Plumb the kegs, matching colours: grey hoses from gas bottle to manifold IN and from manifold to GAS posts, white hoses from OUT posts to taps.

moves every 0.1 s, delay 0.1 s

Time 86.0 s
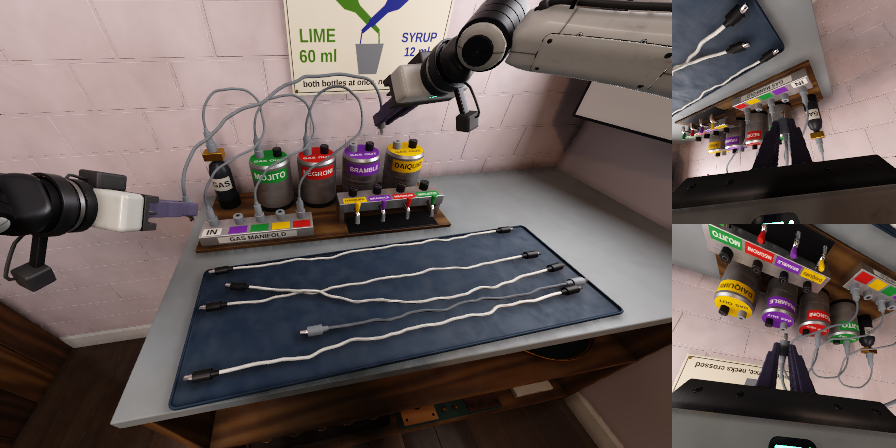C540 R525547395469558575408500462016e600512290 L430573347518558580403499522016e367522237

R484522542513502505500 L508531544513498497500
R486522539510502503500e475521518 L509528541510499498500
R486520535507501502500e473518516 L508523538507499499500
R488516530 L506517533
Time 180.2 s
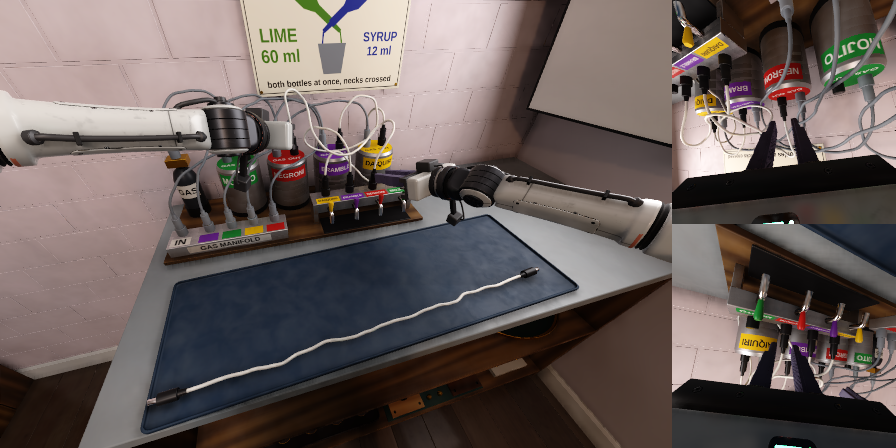C540 R533583396448535578417500445027e612547286 L468557396511539591401500512027e410516285

R516493475499498496500e519480482 L495482446496502503500e474476473
R520495471497496492500e519470480 L496486444493504505500e476476471
R524497469495493488500 L496493444490506507500e481476471
R526501467494491485500 L497500446487508509500e485477471
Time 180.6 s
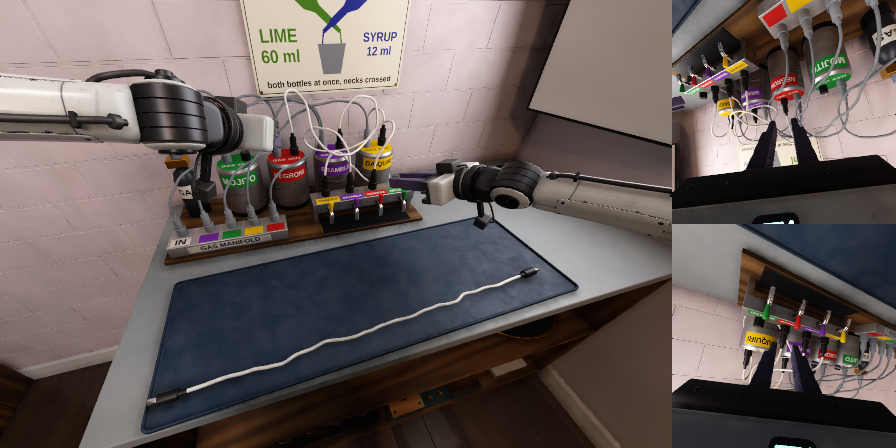C540 R542581383449544573420507440027e622536275 L466550369513548587402495517027e396504270

R527504468493489481500 L497506449483510512500
R526508469492487478500 L496512452481511514500
R524509473491485477500 L494517458480512515500
R524510479491485476500 L493521463480512515500
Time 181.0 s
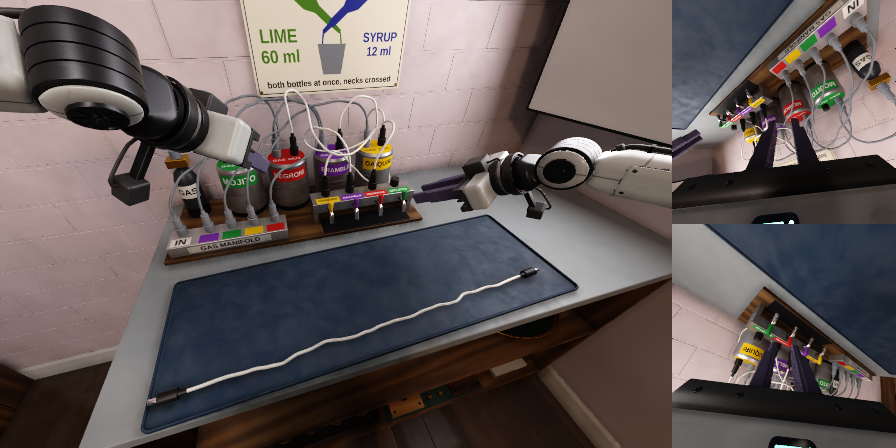C540 R552583371452564561434520427027e626532269 L464553351514567573407484532027e392498262

R524510483491485476500 L492522466480512514500
R524511484491486476500 L492522466480512514500
R524510483491486476500e490486511 L491521466480512515500e509496505
R526510483491486475500e489485511 L491520466480512515500e512495507
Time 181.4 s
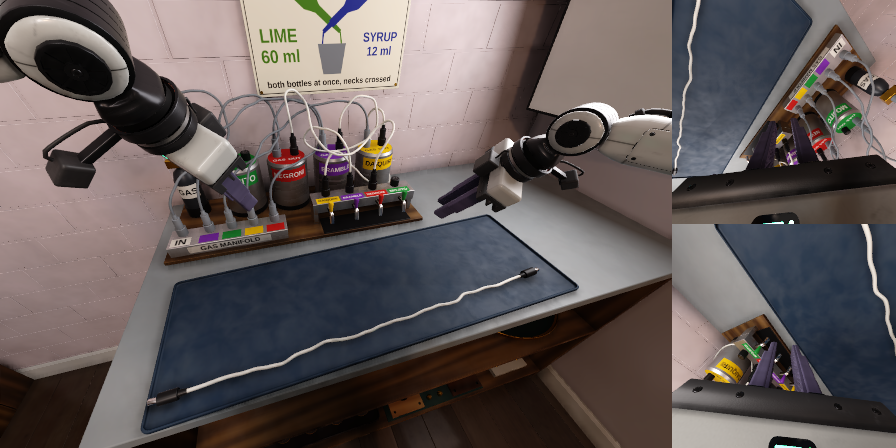C540 R564588362471587539465528411027e624526271 L460564333506589544421477557027e394496261

R527508484492486476500e489487512 L490519467480512515500e513497510
R526509484492487476500 L490520467480512514500e513499512
R526508484491487476500 L490519467481512514500
R526507484491487476500 L489519467482512515500
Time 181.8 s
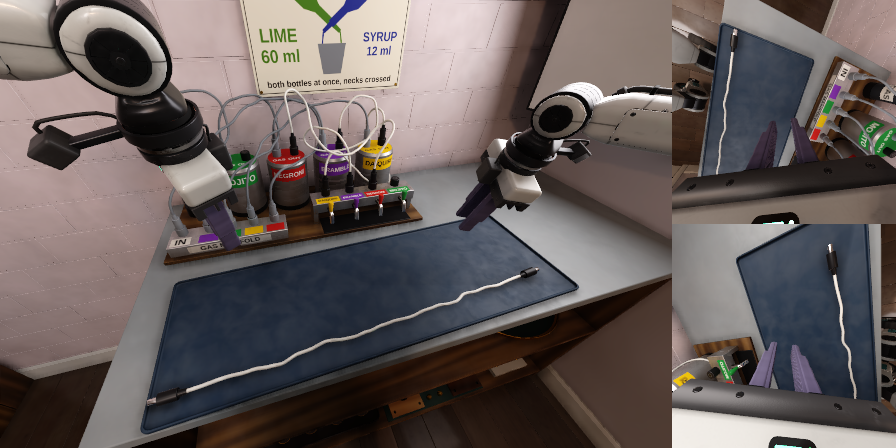C540 R576591354498597524494524403027e619521276 L455572319491598517439481577027e399495266

R527508484492488478500 L489521466483511514500
R526509484493489481500 L489523466484509512500
R525511483494490484500 L490528466486508510500e510505511
R526513482495492487500 L491532466489507508500
